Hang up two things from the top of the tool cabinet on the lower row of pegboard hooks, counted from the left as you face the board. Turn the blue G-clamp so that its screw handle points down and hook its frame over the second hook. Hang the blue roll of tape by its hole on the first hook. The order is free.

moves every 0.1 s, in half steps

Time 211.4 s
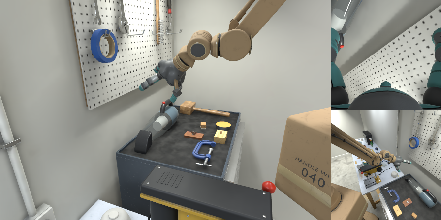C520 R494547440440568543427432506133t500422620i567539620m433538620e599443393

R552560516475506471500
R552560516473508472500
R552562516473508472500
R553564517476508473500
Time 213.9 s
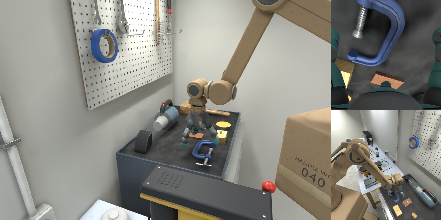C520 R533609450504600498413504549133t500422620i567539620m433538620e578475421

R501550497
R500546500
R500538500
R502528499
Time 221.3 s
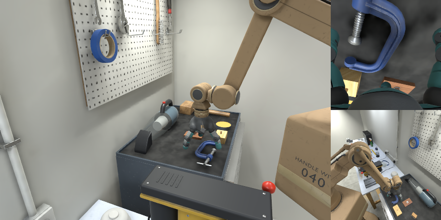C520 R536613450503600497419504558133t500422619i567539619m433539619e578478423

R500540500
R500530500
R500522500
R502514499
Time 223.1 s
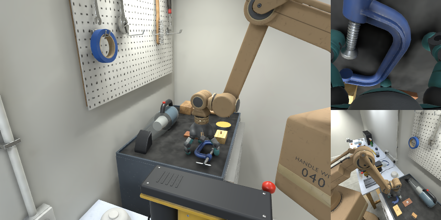C520 R536619450502600498419503558111t500429620i555532619m444532619e575484424

Ri488493501m513493501
Ri488493501m509495501
Ri488493501m501500501
hold
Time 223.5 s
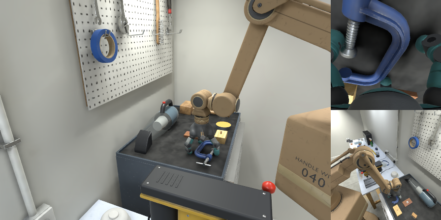C520 R536619450502600498419503558104t500429620i548528620m448530619e575484424

Ri489494500
Ri490494500
Ri490494500
Rt500504500i497498499m505497500
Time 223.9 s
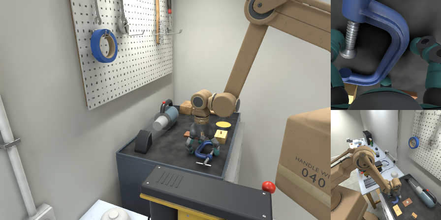C520 R536619450502600498419503558099t500429620i542524620m447530619e575484424

Rt500514502i487492496m517490499
Rt500526500i476486489m530483493
Rt500533497i470483482m538478485
Ri474485485m536479486
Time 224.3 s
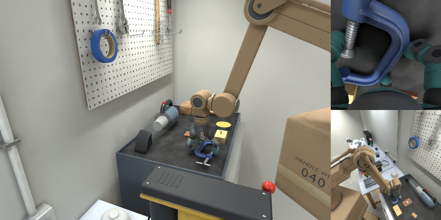C520 R536619450503600499419503558081t500432620i532518617m459524618e575484424

Rt500535495i475486485
Rt500536496i480487487m520488492
Ri482488488m514491495
Ri483487488m512491495
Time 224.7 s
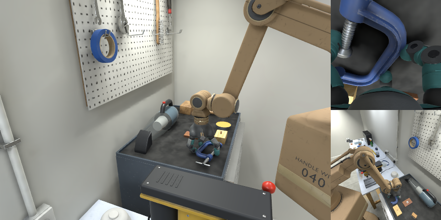C520 R536620450504600498419504558074t500429619i529517616m467519616e575485424

Ri483487488m512490495
Ri484486488m512490495
Ri484485488m512489495
R500498500i485484488m511488495
R500490500i485483488m511488495
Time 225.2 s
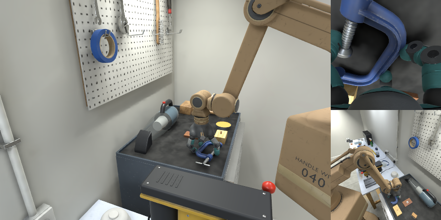C520 R536619450504600498419504558074t500429619i528516616m467519617e575484424

R498472501i486483487m511488494
R499452503501498502500i486482487m510487494
R496436502502492506500i487482487m509488494
R493424503504488509500i487482487m508488494
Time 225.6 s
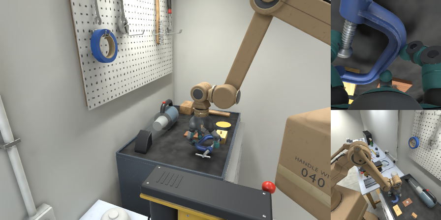C520 R535609450501600499417501555073t500429619i528516616m468519617e578477422

R485424506507482512500i487481487m508488494
R480432508511476517500i487481487m507488495
R475436508512474519500i488480487m506488495
R475438508513472521500i488480487m506488495
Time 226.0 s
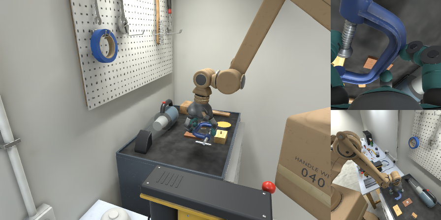C520 R530595452488599506409486539073t500429619i528516616m468519617e584464418

R476440510515472520500i488480487m505487496
R477440512515472520500t500537497i489479487m505487496
R476442510515470520500i489479487m504487496
R476442510517470521500i489479487m503487496
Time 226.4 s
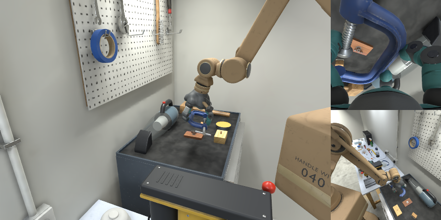C520 R525583455471595512406469516073t500429619i528516616m468519617e591456414

R476442510517472521500i489479487m503487496
R476442510517474519500i489479487m502486496
R476444510518474518500i489479487m502486496
R478444509519472520500i489480488m502486496
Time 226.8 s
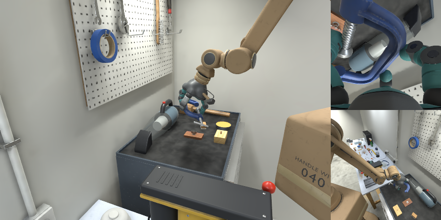C520 R519571457455588517411455493073t500429619i528516616m467519617e597450411

R478444509519472520500i489480488m501485497
R478446509521476520500i489480488m501485497
R478446509521476520500i489480488m500484497
R478446509524476521500i489480488m500484496
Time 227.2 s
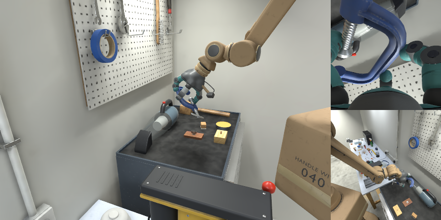C520 R514560459439577519422446469073t500429619i528516616m467519617e602446408

R478448509525478520500i489480488m500484496
R478448509525480520500i489480488m499483496
R478446509525480520500i489481488m499483496
R480448508527482519500i489481488m498483496
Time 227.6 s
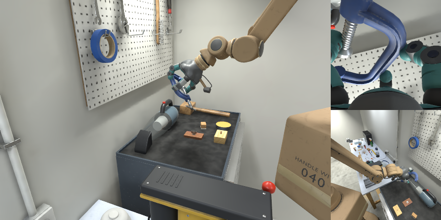C520 R509548461426563522437444447073t500429619i528516616m467519616e605443407

R480448508529484518500i489481488m498482497
R480448508529484518500i489481488m498482497
R478448509529486518500i489481488m498482497
R479448511532488519500t501536497i488481488m497482497
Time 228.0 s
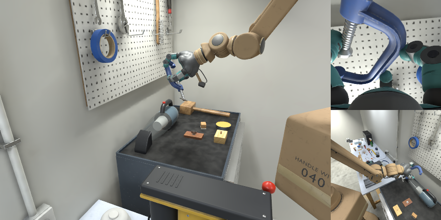C520 R504538463415547525451450429073t500429619i528516616m467519616e607442406

R480448508534490519500t501536497i488481488m497483498
R480446508533492517500t501536497i488481488m497483498
R477446507533494517500t501536497i488481488m497483498
R478446509535496516500t501536497i488481488m497483498
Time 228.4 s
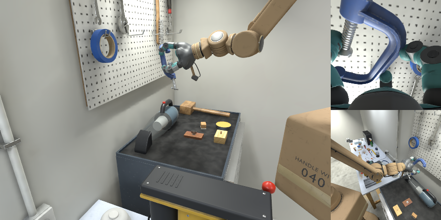C520 R499526465409529530461464416073t500429619i528516616m467519616e608442405

R476446510536500513500t501536497i488481488m497483498
R476444510536502513500t501536497i488481488m496483498
R471444510533502512500t501536497i488481488m496483498
R468446511530504509500t501536497i487481488m496483498
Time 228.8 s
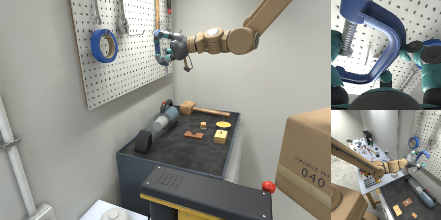C520 R493515467408513536462482409073t500429618i528516616m467519616e607442404

R467454514522504506500t501536497i487481487m496483498
R469462513515504505500t501536497i487481487m496483498
R475474508t501536497i487481487m496483498
R483486505t501536497i487481487m496483498
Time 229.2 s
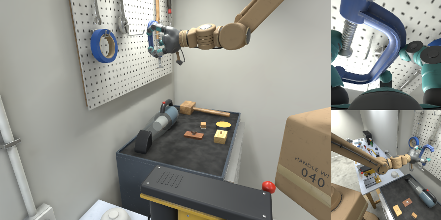C520 R487508470408507539461489409073t500429618i528516616m467519616e605442404

R493492503t501536497i487481487m496483498
Rt501536497i487481487m496483498
R502496499502500499500t501536497i487481487m496483498
Rt501536497i487481487m496483498
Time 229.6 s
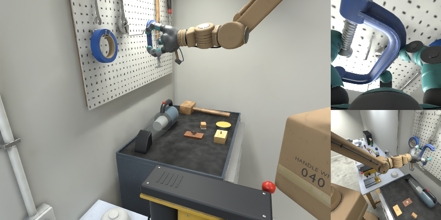C520 R486508470408507539461489409073t500429618i528516616m467519616e605442404

R502498499t501536497i487481487m496483498
Rt501536497i487481487m496483498
Rt501536497i487481487m496483498
Rt501536497i487481487m496483498
R504496498t501536497i487481487m496483498
Rt501536497i487481487m496483498
Rt501536497i487481487m496483498
